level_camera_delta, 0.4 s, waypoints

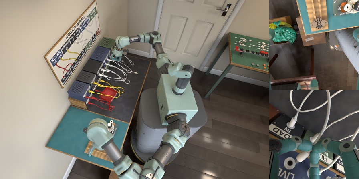R -123 1084 1061, -26 96 8, -17 4 -99, 0, tips 0 -12 132, 3 2 133, -7 4 132. L -117 880 227, 0 100 0, -5 0 100, 142, tips 0 82 147, 71 -41 147, -71 -41 147. Base. Camera 1190, 4 83 56, 100 -5 0

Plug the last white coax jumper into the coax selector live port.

R497495510t500512492i483490485m514491487 L500500500 B500500500
